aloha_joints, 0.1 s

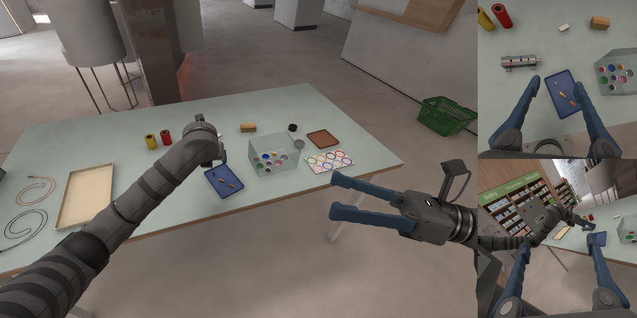R joints -21 23 41 142 -93 88 -49, 331 -233 1084, 50 86 -7, 79 -49 -38, 124. L joints 46 10 -50 95 52 -111 -97, 647 18 899, 59 -5 -80, -8 -100 0, 75. Camera 101 -10 1430, 71 -9 -70, -13 -99 0
[0.810, 0.180, -0.879, 1.657, 0.914, -1.941, -1.695, 0.60, -0.366, 0.400, 0.719, 2.477, -1.629, 1.542, -0.851, 1.00]

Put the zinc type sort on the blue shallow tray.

[0.811, 0.176, -0.870, 1.678, 0.937, -1.985, -1.675, 0.61, -0.366, 0.400, 0.719, 2.478, -1.629, 1.542, -0.850, 1.00]
